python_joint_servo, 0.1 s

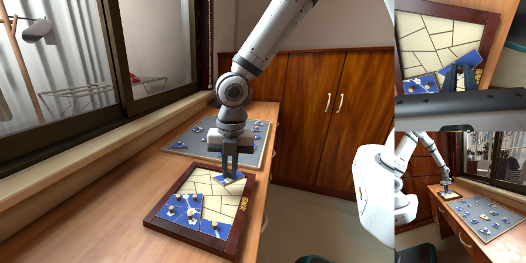R joints -30 30 117 0 34 97, 463 233 74, -1 -1 -100, -92 -40 1, 11. Torso joints 485. Camera 289 633 369, 53 -76 -37, -83 -56 -3
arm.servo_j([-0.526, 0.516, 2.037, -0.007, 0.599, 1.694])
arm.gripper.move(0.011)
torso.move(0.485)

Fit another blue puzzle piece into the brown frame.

arm.servo_j([-0.621, 0.554, 1.962, 0.003, 0.636, 2.191])
arm.gripper.move(0.000)
